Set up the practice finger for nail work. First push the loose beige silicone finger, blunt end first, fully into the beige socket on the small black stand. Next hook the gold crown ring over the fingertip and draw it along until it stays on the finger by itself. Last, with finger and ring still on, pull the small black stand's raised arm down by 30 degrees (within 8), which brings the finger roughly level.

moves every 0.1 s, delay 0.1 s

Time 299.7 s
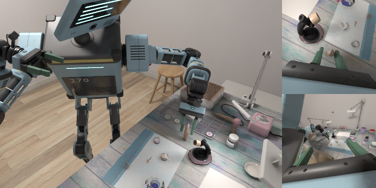C534 R422585419596526491492496400110e339642414 L552668418477582448408500539036e572621524

L499503498
L500501500499500500497
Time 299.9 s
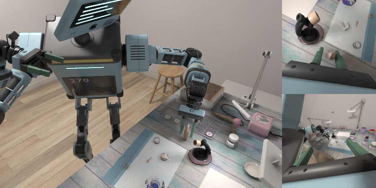C534 R422585419596526491492496400110e339642414 L551670417477582448408500539036e572620522

L500500500
L500500500500500500467
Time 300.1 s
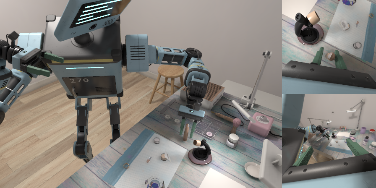C534 R422585419596526491492496400110e339642414 L551670417477582447408500539033e572621522

hold
hold
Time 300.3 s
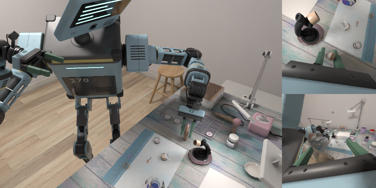C534 R422585420596526491492496400110e339642414 L551670417477582447408500539019e572621522

hold
hold
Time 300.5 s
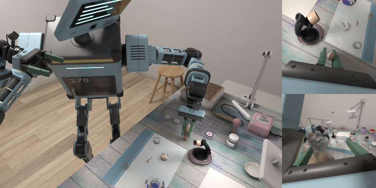C534 R422585419596526491492496400110e339642414 L551670417477582447408500539017e572621522

hold
L500492500
L500483500
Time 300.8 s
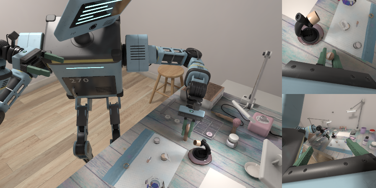C534 R422585419596526491492496400110e339642414 L551670417477582447408500539017e572621522

L499470500
L499459499500500499500
